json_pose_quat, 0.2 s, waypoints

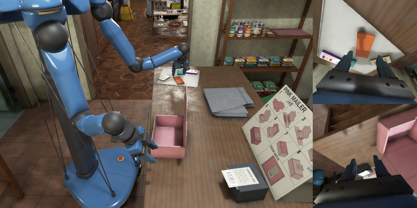R 487 -353 945, 49 28 -82, -14 96 24, 50. L 461 492 871, -16 31 -94, -89 -45 0, 70. Base. Camera 648 -915 1571, -20 80 -56, 97 23 -2
{"right": {"position": [0.487, -0.353, 0.945], "rotation": [0.264, -0.038, 0.954, 0.137], "gripper": 0.050}, "left": {"position": [0.461, 0.492, 0.871], "rotation": [0.093, -0.839, 0.514, 0.153], "gripper": 0.070}, "base": [0.000, 0.000, 0.000]}

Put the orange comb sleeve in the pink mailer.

{"right": {"position": [0.488, -0.351, 0.946], "rotation": [0.263, -0.038, 0.954, 0.135]}, "left": {"position": [0.461, 0.494, 0.869], "rotation": [0.092, -0.839, 0.514, 0.152]}}
